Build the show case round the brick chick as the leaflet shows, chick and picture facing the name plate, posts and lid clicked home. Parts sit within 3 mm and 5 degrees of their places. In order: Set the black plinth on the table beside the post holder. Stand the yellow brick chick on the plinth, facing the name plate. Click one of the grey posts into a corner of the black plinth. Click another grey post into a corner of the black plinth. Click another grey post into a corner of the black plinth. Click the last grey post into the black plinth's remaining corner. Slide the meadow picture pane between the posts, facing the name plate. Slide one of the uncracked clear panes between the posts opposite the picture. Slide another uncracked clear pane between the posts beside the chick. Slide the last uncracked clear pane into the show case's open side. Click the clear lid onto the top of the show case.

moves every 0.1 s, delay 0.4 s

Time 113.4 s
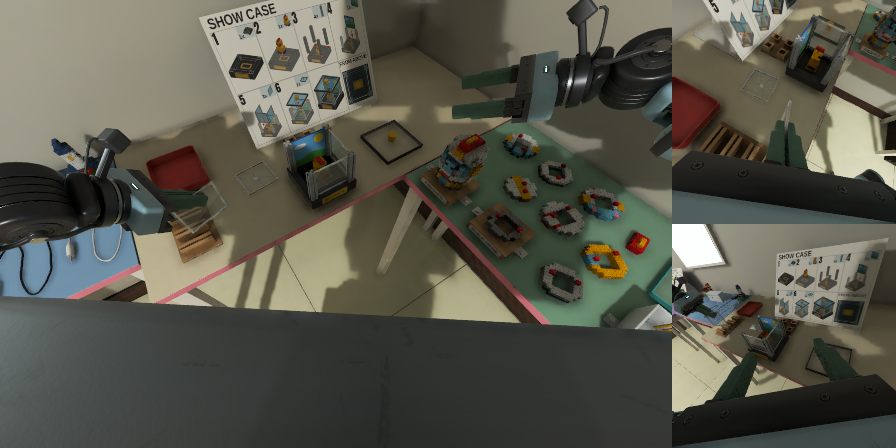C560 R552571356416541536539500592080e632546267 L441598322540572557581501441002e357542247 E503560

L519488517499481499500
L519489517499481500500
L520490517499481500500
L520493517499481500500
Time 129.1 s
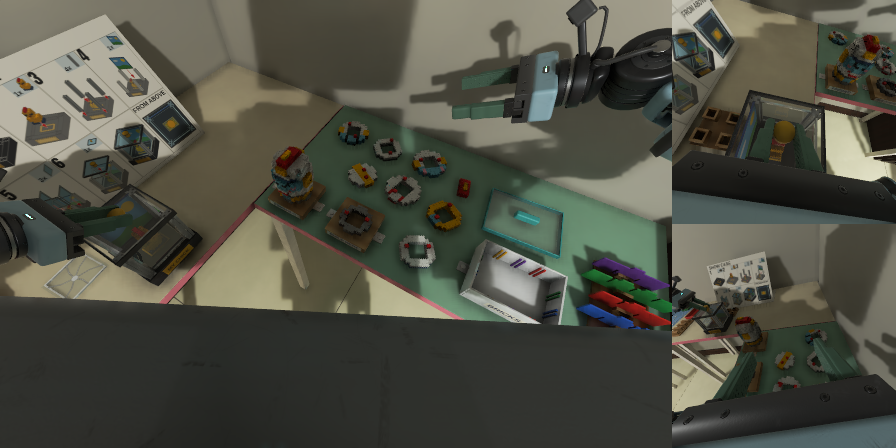C560 R552571356416541536539500592080e632546267 L405601312538566566586501449027e357550205 E503560

L500500499
L500496499
L500495500
hold
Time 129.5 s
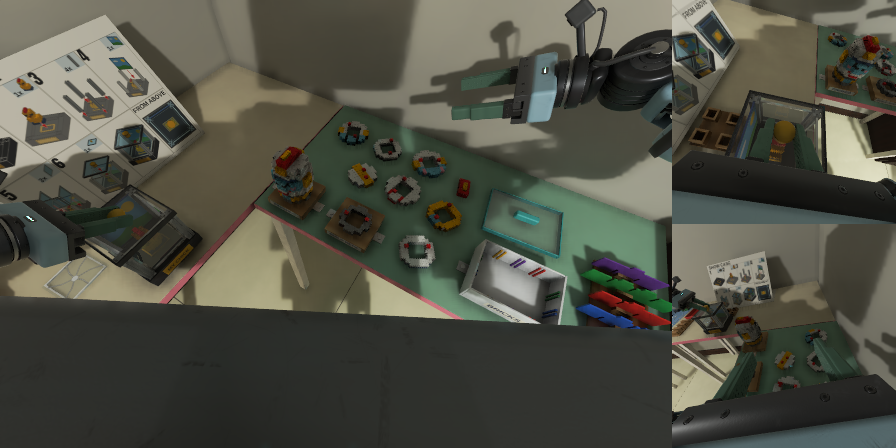C560 R552572356416541536539500592080e632546267 L405601312537566565586501449027e357551205 E503560

hold
hold
hold
hold
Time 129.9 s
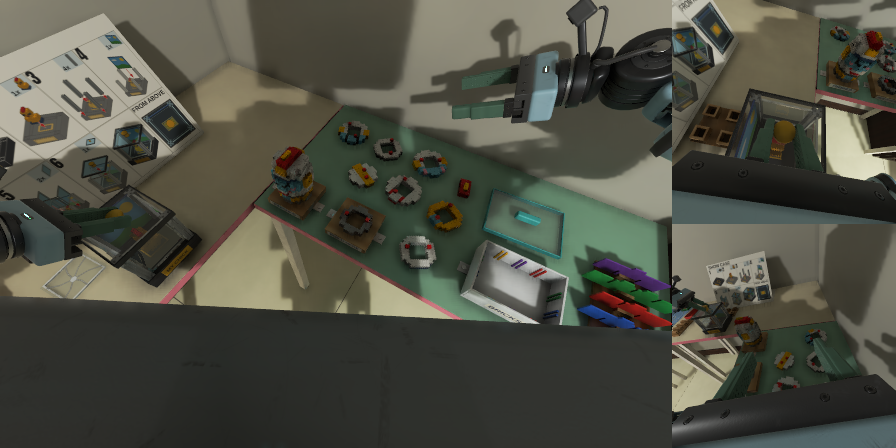C560 R552571356416541536539500592080e632546266 L405600311537569562586500449027e357550205 E503560

L500499499
L500501499501500499520
hold
hold
hold
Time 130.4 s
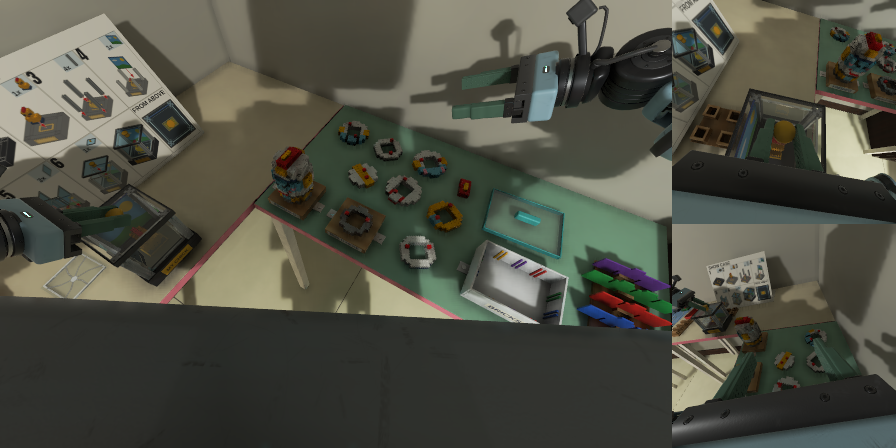C560 R552572356416541536539500592080e632546266 L405600311537569563586500449027e357550205 E503560

L500502500
hold
hold
hold
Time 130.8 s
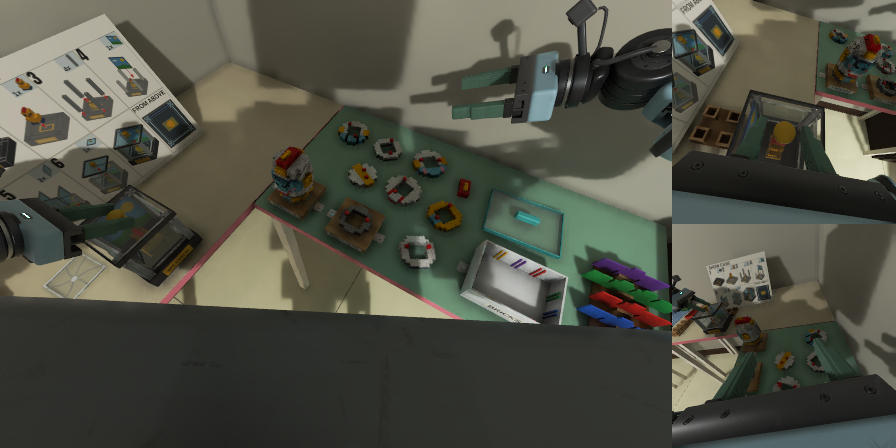C560 R552572356416541536539500592080e632546267 L405600311537568563586500449047e357550205 E503560

L500493499
L499485497e502504493
L494478489e506507482
L489473481e509506472
L485472474e513507466
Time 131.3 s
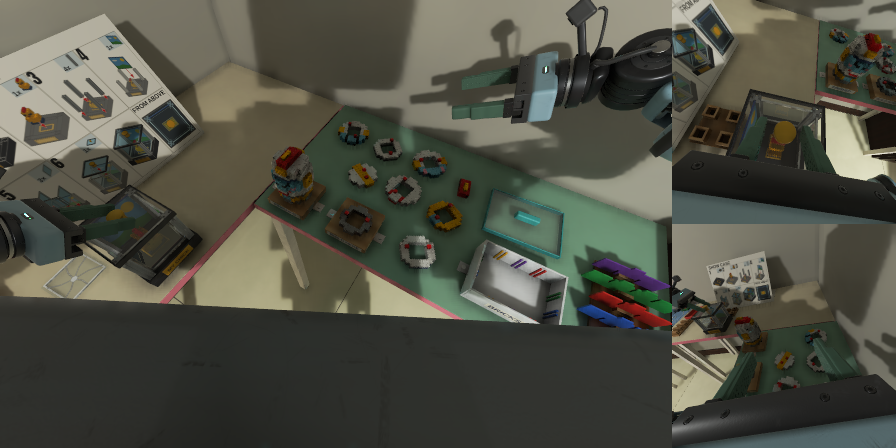C560 R552572356416541536539500592080e632546267 L405599311537568563586499449047e357550205 E503560

L483475470e516509464
L484477472e516508468
L486481477e513505476
L490485483e510503484
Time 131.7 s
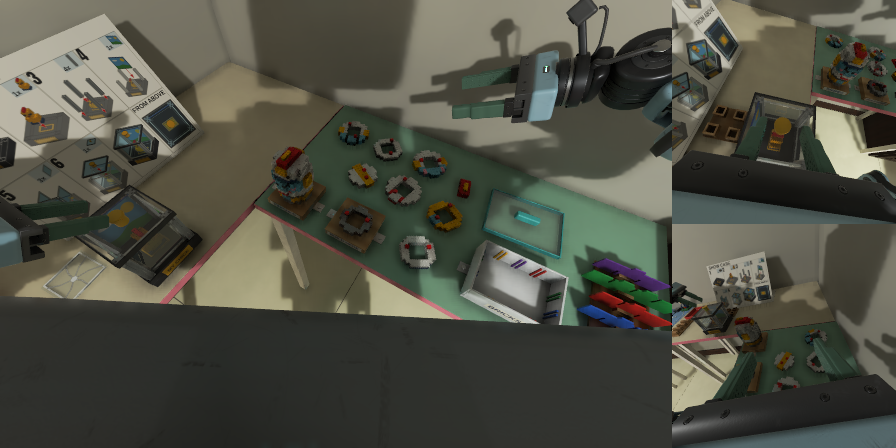C560 R552572356416541536539500592080e632546267 L400588304537568563586500449047e361553193 E503560

L493491489e507505489
L497496495
L499499499
hold
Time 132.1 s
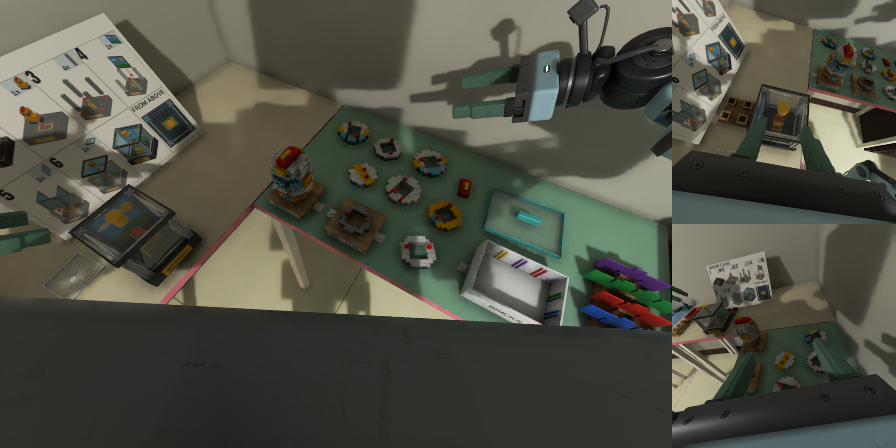C560 R552571356416541536539500592080e632546267 L395579293537568563586500449047e367555182 E503560

hold
hold
hold
hold
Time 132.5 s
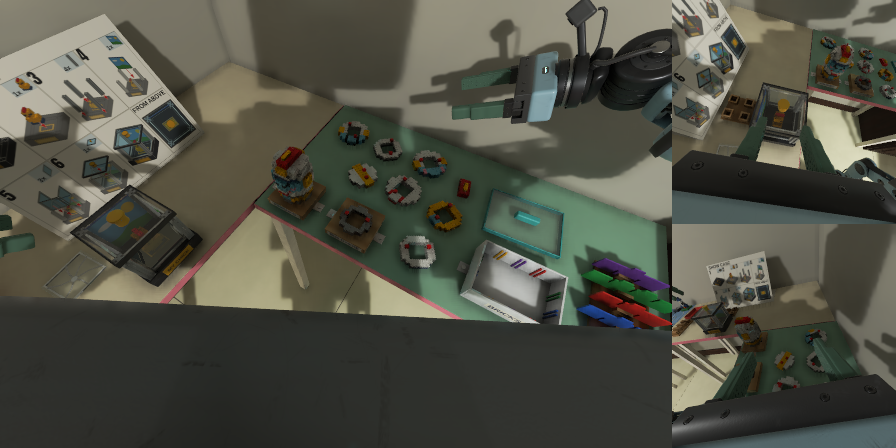C560 R552572356416541536539500592080e632546267 L394579292537568563586500449047e368557181 E503560

hold
hold
hold
hold
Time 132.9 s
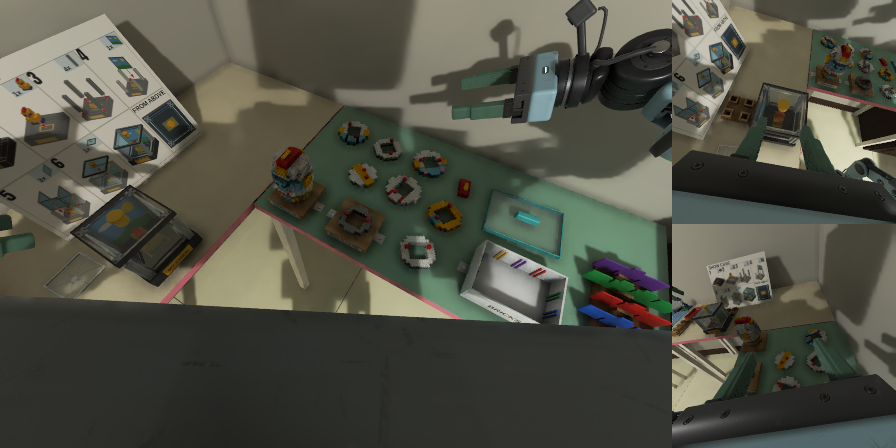C560 R552572356416541536539500592080e632546267 L394579292537568563586500449047e368556181 E503560

hold
hold
hold
hold
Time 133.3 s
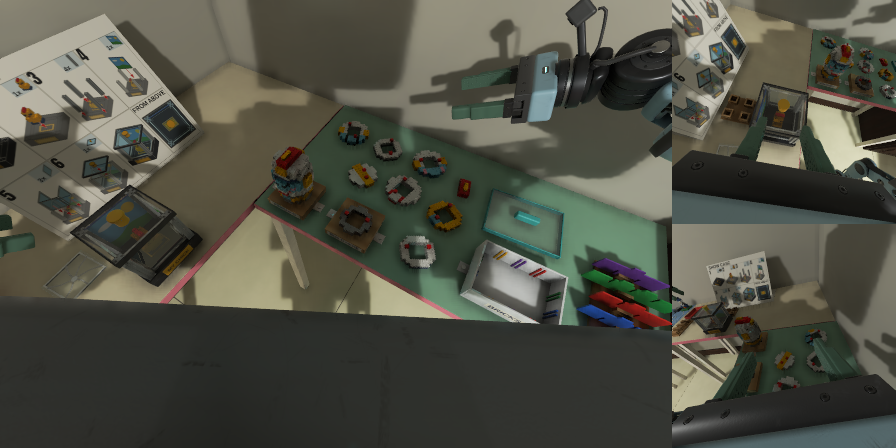C560 R552572356416541536539500592080e632546267 L394579292537568563586500449047e368556181 E503560

done
